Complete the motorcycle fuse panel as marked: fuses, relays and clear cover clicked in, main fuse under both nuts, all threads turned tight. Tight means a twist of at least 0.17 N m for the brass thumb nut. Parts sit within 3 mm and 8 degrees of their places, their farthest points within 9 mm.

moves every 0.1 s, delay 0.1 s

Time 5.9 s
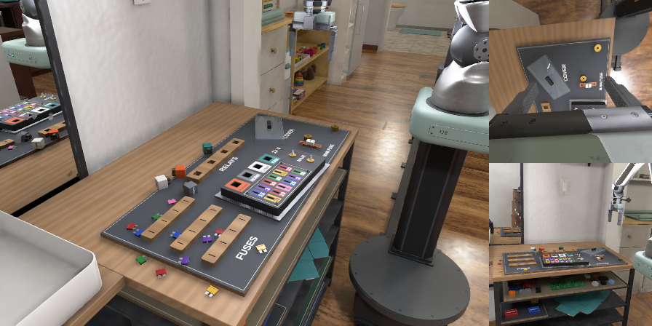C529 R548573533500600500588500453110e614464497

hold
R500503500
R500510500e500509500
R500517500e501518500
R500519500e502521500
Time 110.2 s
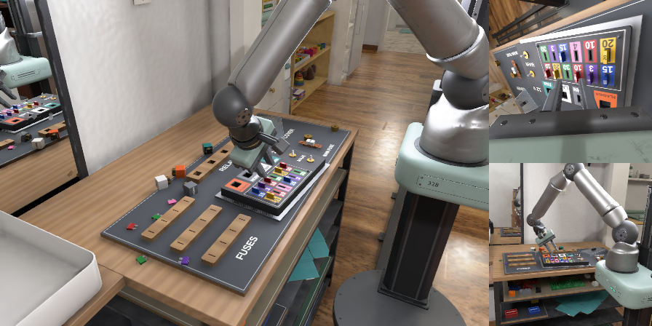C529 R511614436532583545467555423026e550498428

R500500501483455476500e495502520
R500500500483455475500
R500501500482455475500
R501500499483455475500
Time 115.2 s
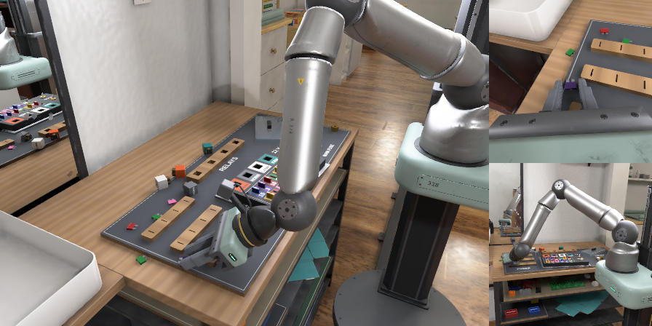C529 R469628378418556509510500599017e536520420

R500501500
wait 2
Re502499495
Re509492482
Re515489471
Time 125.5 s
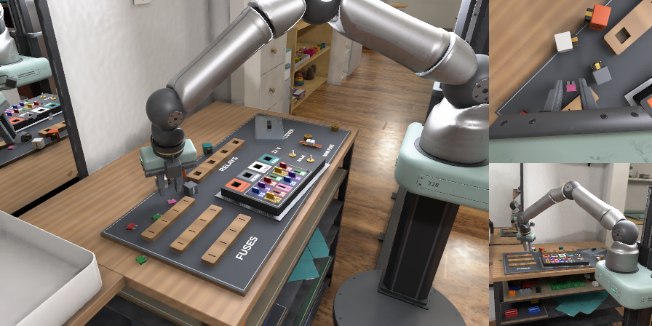C529 R454624428489597524591500541026e533521443

R500510499
R500512499
R500510500
R500508500
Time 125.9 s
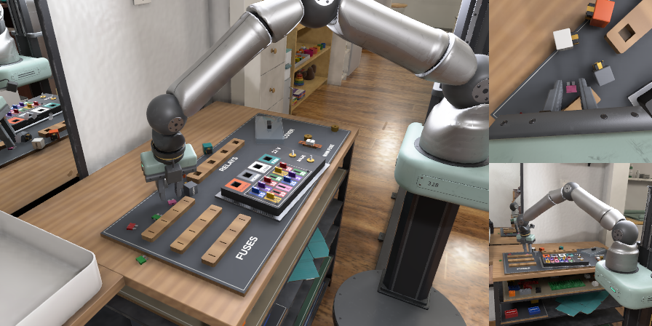C529 R454628428489597524591500541026e532524442

R500506500
hold
hold
R500502500500500500474
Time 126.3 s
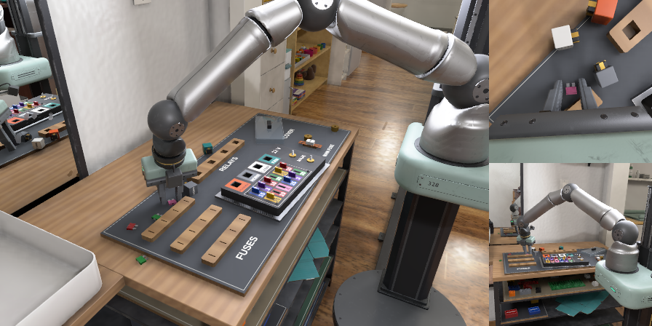C529 R454630428489597524591500541026e531525442

hold
hold
hold
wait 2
R500495500500502500500
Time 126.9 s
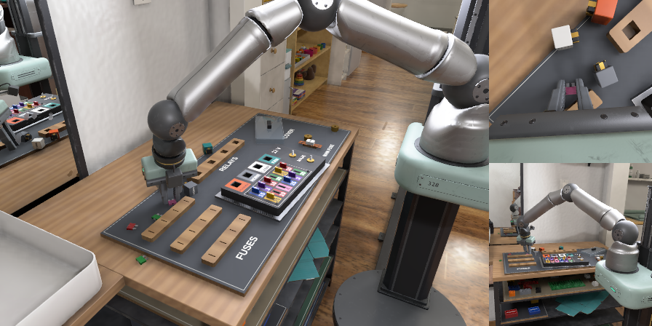C529 R454630428489597524591500541017e531525442

R499489501500505500500e501497503
R495489504500508500500
R490495508500509500500
R488500509500510500500
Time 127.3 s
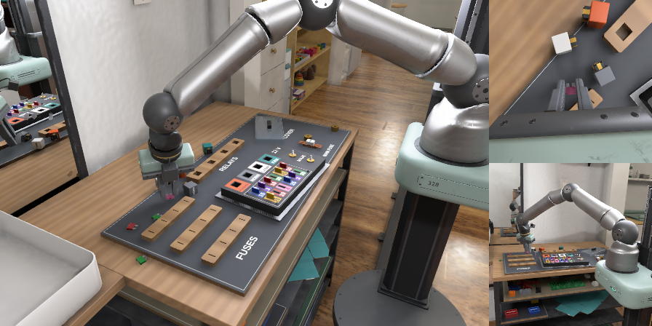C529 R452626430492597525595500531017e531526443

R489502509500509500500
R493506505500507500500
R498509501500505500500
R500508500
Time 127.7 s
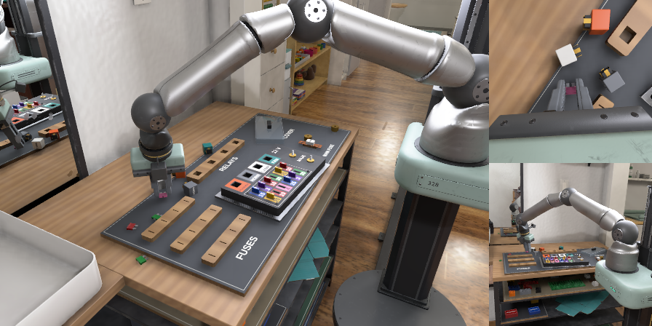C529 R449629432495597525598500520017e529531442

R500506501500501500500
hold
R500501500
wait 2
R500501500500500500510
R500501500500500500509
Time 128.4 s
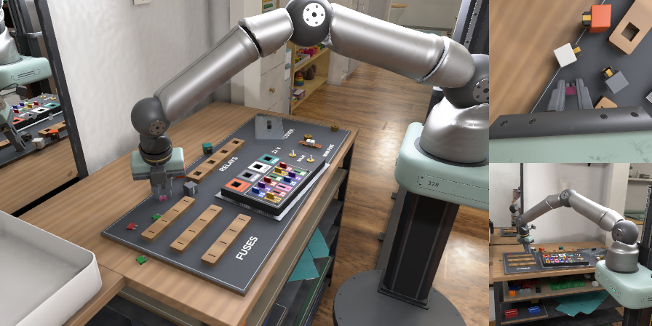C529 R449630432495597525598500519017e528532442

hold
hold
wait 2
R500499500505500501500
R500497500510500502500
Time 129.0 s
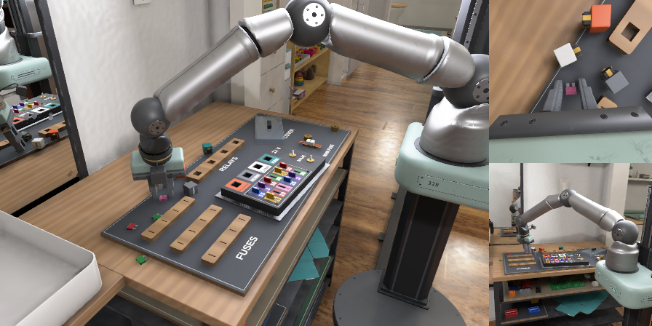C529 R449630432495596526598500519026e528532440

R500494498513499503500
R500493499516499503500
R501496498517500504500
R501499497517500504500
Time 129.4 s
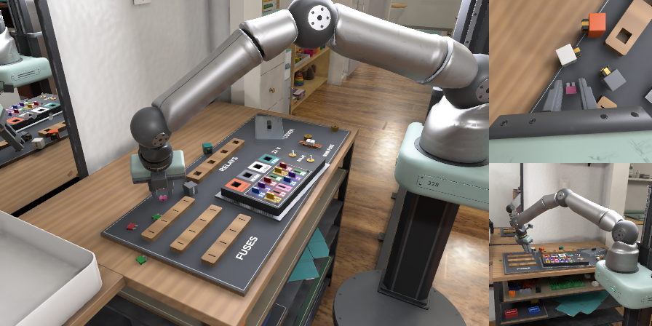C529 R449628432491588546598500520026e529532429

R501499497517500503500
R500500496517500504500
R500500497517499504500
R501500497517499503500
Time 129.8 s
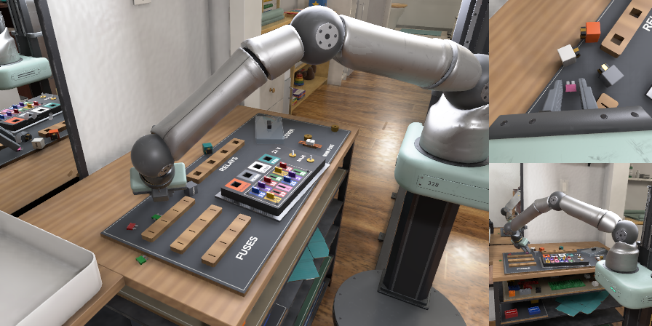C529 R449628430486573567598500520026e530538416

R501500497516500503500
R500501498513500503500
R500500499507500502500
hold
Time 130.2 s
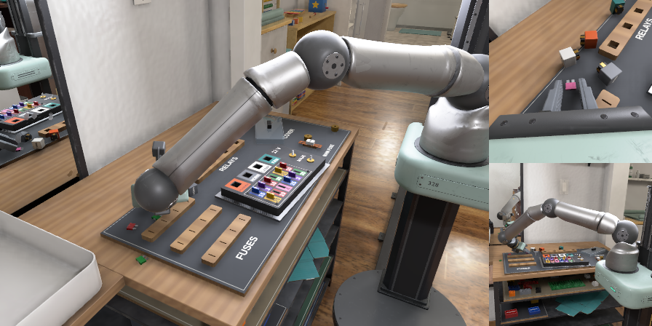C529 R449628429483556581598500521026e530545409

hold
hold
R500503501
R500505501
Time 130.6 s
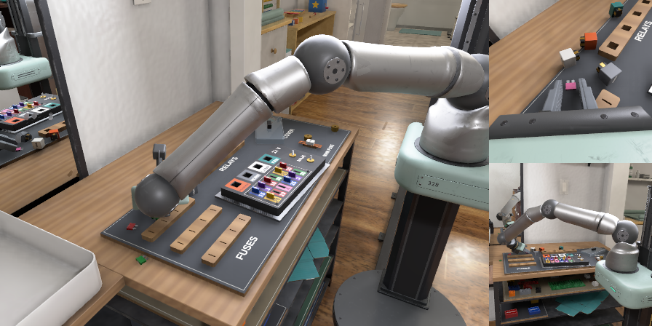C529 R449628429483556581598500521026e530545409

R499504501
R500502500
hold
hold
R500502500500500499474
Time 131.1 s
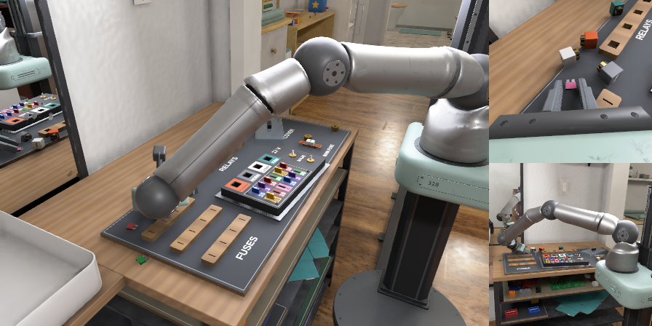C529 R449628430483556581598500520026e530546409

hold
hold
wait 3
R500495500495501502500
R501487500490501504500
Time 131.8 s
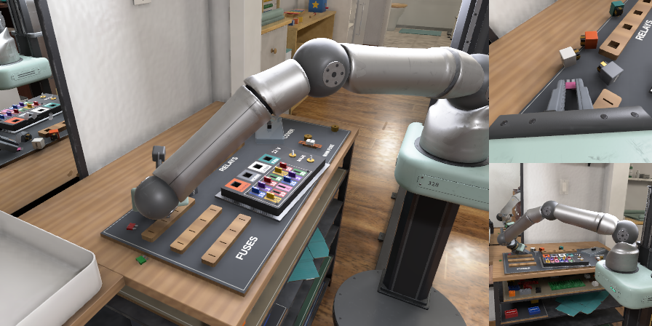C529 R449628429483556581598500520017e530544409

R505478501487502505500e506457519
R510474500484503506500
R516472501483504506500
R523473501483504506500
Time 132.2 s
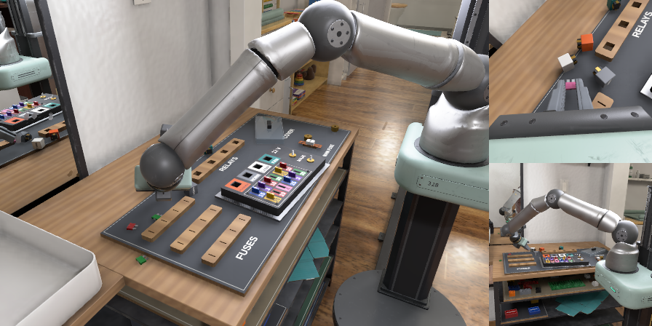C529 R452618430480570568598513515017e535523418

R530480502483505506500
R534486502482505505500
R535493502482505504500
R535497503483505504500
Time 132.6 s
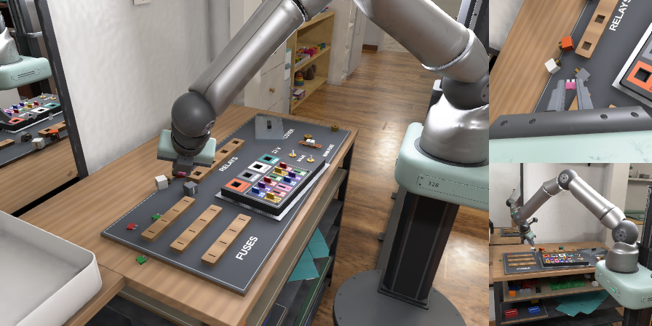C529 R466610430476584549597525504017e546502428

R535499502483505504500
R535499502482506503500
R535500502482506503500
R535500502483505503500
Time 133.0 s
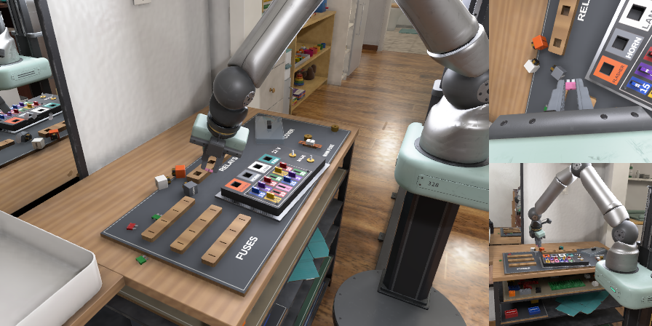C529 R481610431474593527595530488017e558489437

R535500503483505502500
R535500503482505501500
R535500502482506501500
R535500502482506501500
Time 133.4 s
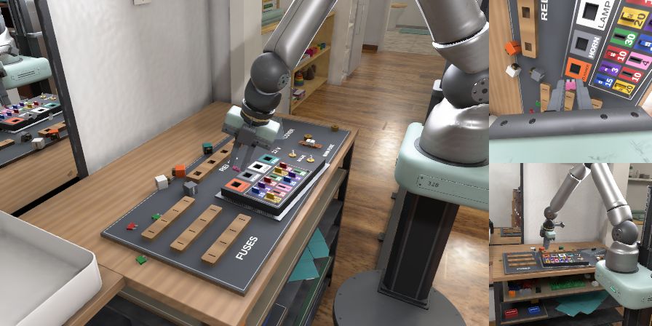C529 R497610432471596504592528472017e569482447

R535501502482505500500
R534502503482505500500
R530504502482505500500
R526507502482505499500
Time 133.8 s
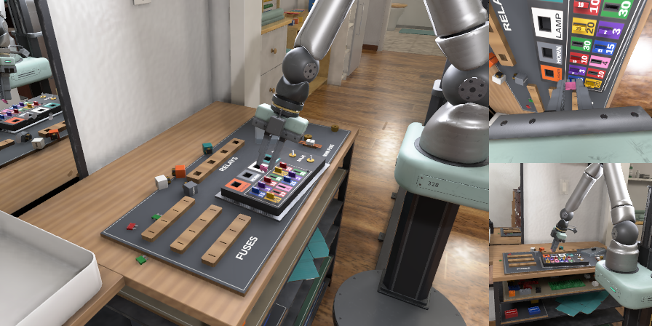C529 R513610433470593481588520457017e578481467

R519513501482505498500
R512518500482505499500
R505517500486504499500
R502512500491502499500
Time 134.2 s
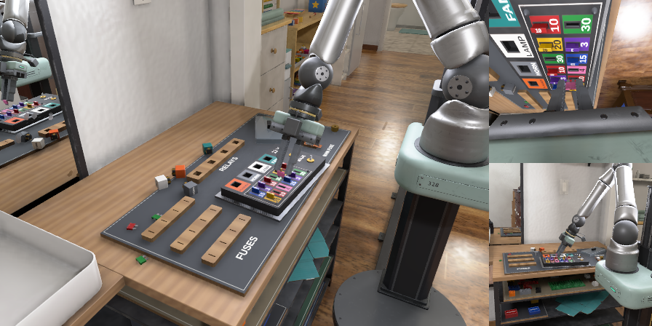C529 R520616433468586459585506447017e579494493

R500506500496501500500
hold
R500501500
hold
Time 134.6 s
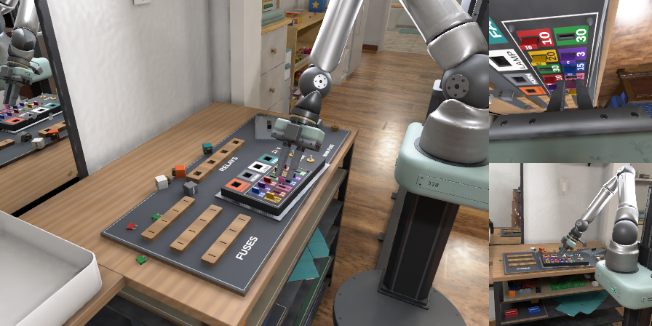C529 R520619433468583455584503445017e579497497

hold
R501502499
R501504499
R500505500
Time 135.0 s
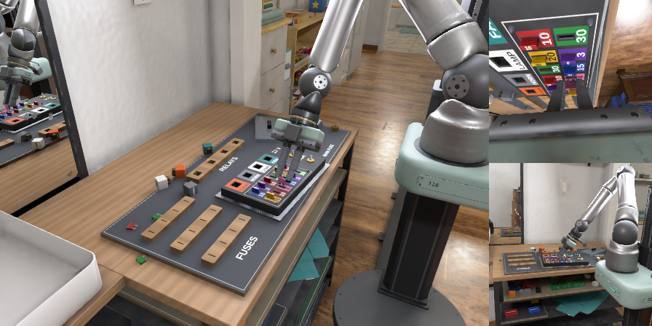C529 R520620433468583455584503446017e578498496

R500505501
R500507500
R500509500500500499500
R500511500
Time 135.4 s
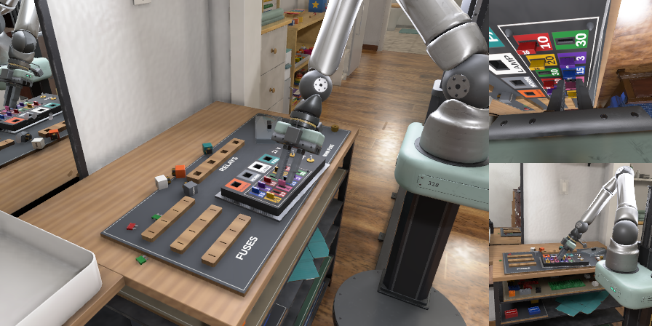C529 R520621433467583454584503446017e577499497

R500513500
R501511500
R501510500
R501505500
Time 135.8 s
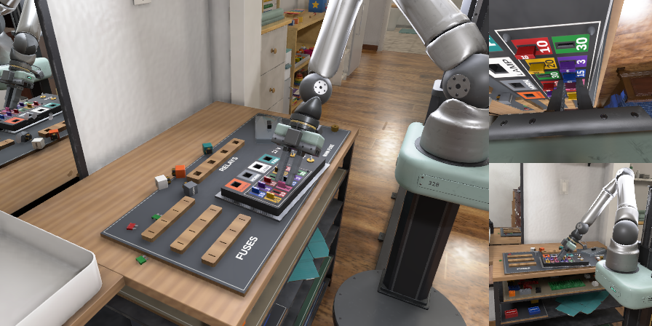C529 R520622433467582453584503446017e577501499

R501501500
R501500500
hold
hold
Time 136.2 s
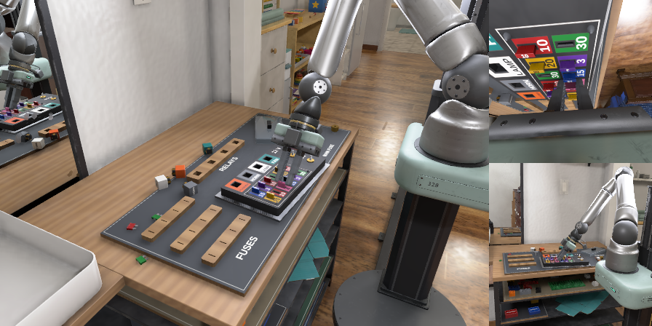C529 R520622433468583455584503446017e576499497

R501500500500500500510
R501500500500500500509
hold
hold
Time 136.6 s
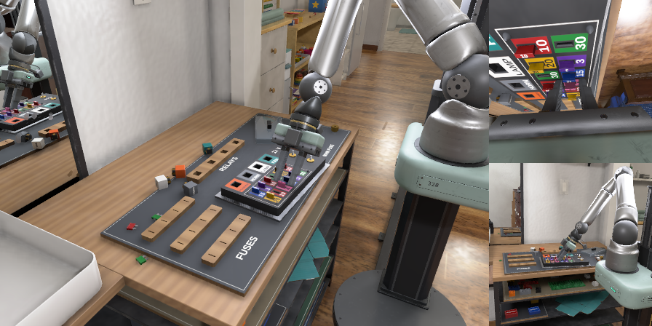C529 R520622433468583455584503446026e576499497

hold
hold
R500492500501500498500
R499485500502501497500
R494480496504502496500
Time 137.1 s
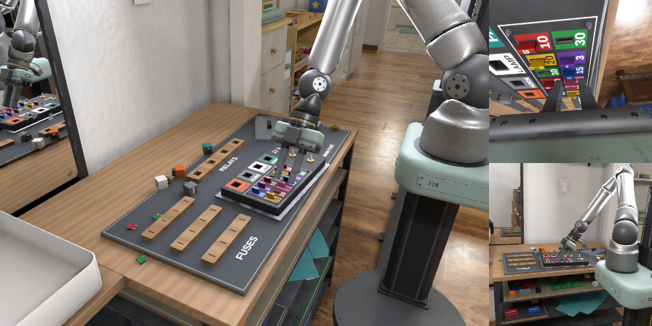C529 R520618433470585456584501445026e579496495

R488479492505502495500
R480483485505502495500
R473490480505502496500
R466496475505502496500
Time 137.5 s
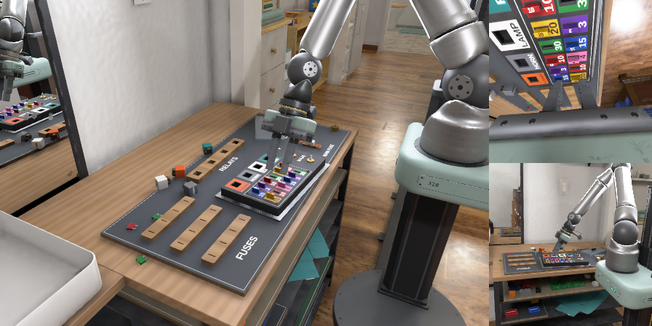C529 R510611426475590465582500442026e575488480

R461499472505502495500
R459500470505502495500
R460500470505502496500
R459500471505503496500
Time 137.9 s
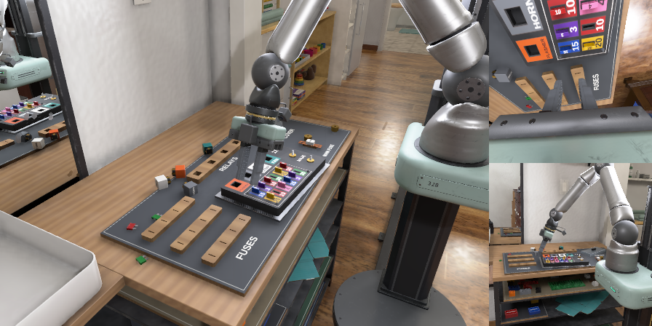C529 R492611413481594472580498440026e560491464

R459500471506503496500
R459500470506502496500e471521469
R460500470505502496500
R459502472505503496500
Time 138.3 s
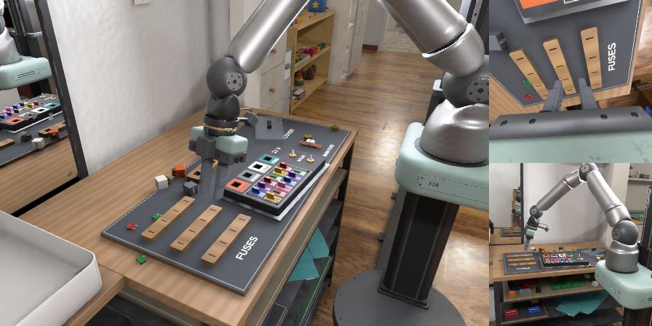C529 R476611401487597480577497437026e547501450

R459502470505502496500
R459506470506502497500
R459511472506503497500
R464517473505503497500
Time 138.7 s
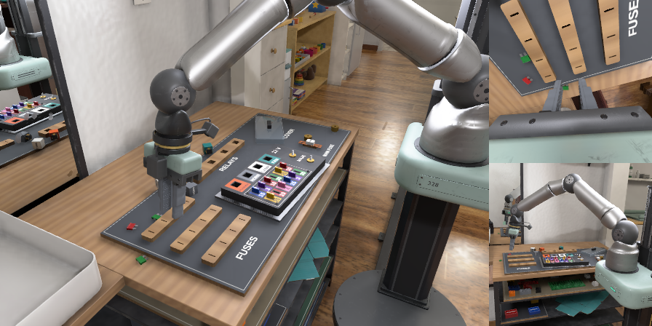C529 R458614388493599489575498434026e535518433

R469523478505502497500
R477525484505502497500
R485524490505503497500
R492518496504502498500
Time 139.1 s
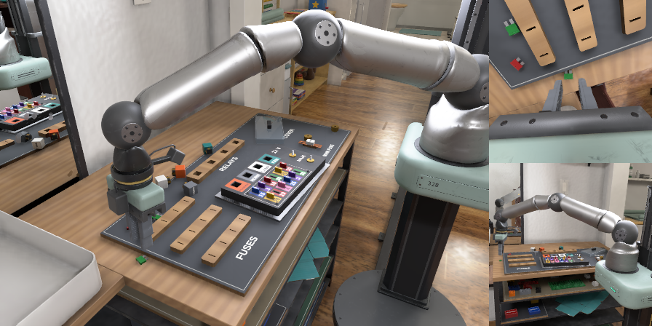C529 R447625381499600498572499431026e528542419

R497513498503501499500
R499506500
hold
R500499501500500500500
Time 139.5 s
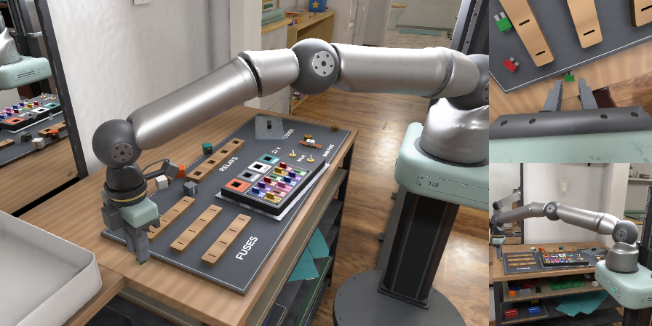C529 R447628380500600500572500430026e527548416

hold
R500501500
R499504500500502500500
R498508500500504500500
R498511500500503500500
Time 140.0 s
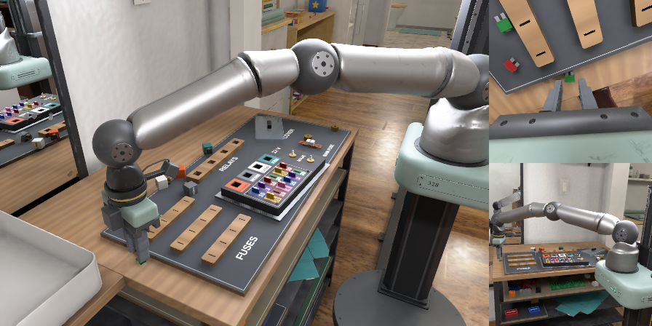C529 R447629381500600500570500429026e527550416

R499511500
R500508500
R501506500
R500503500
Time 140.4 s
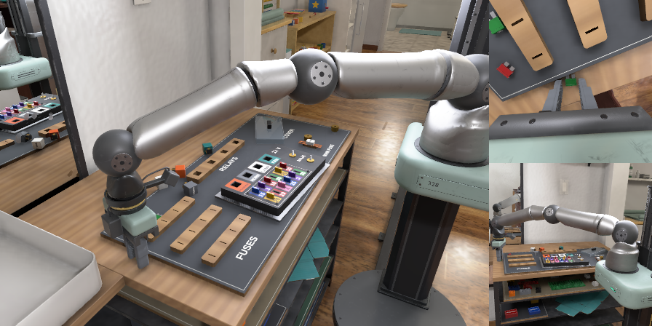C529 R446633381500600500569500427026e527552415

hold
hold
R500501500500500500474
hold
hold
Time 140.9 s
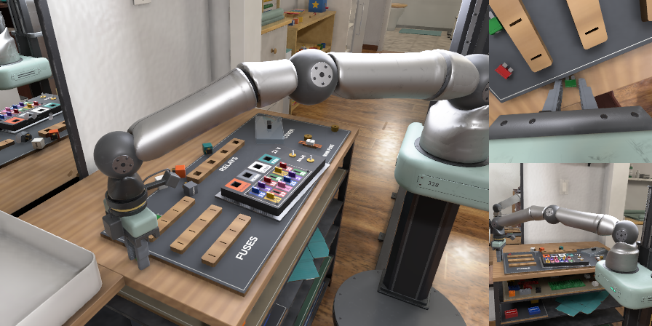C529 R446633381500600500569500427017e527552415

hold
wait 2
R500494499500498500500
R501487499500495500500
R507480499500493500500
